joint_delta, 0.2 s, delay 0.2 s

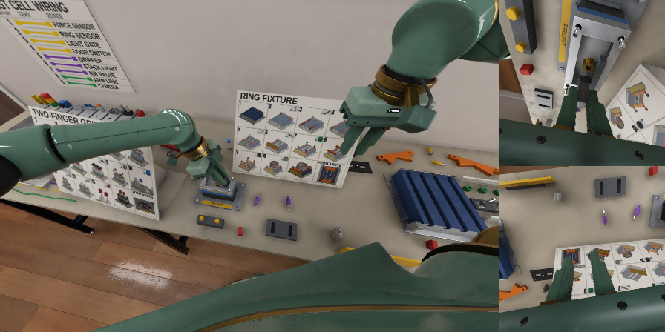R joints 136 73 -110 136 -108 116 -139, 308 -293 295, 0 0 -100, 30 95 0, 24. L joints 89 21 -101 92 124 -71 -30, 425 -10 109, -20 -38 -90, 91 -42 -2, 14. Torso joints 372. Base. Camera 127 -19 551, 59 -15 -80, -25 -97 0

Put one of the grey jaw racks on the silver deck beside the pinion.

L493500499497493504496486 B500500500
